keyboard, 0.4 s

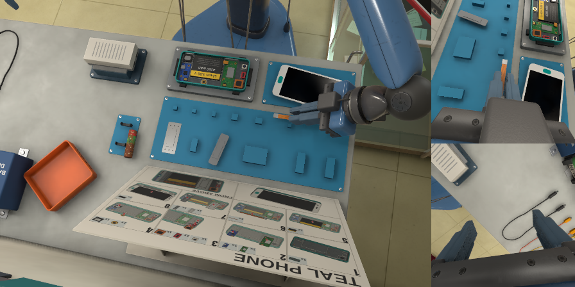R -499 574 420, 1 100 -10, -63 -7 -78, 94. L 105 728 253, -72 69 13, 19 2 98, 8. Base. Camera 1620, -9 96 26, 100 9 0

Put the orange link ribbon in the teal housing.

L> a85 r7 w44 k3 j1 x1
